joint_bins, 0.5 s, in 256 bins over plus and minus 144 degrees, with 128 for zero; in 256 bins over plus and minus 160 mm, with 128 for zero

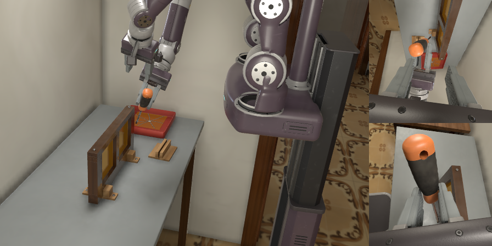R joints -3 18 47 104 102 41 -12, 406 -30 347, 24 65 -72, 95 0 32, 27. L joints -6 3 29 105 44 41 -130, 412 47 484, 10 -47 -88, 96 -18 20, 52. Torso joints 940. Base. Camera 174 1267 928, 7 -90 -44, -99 -11 8

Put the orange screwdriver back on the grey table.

118 143 131 108 115 123 102 1 140 127 127 128 127 130 130 150 128 128 128 128
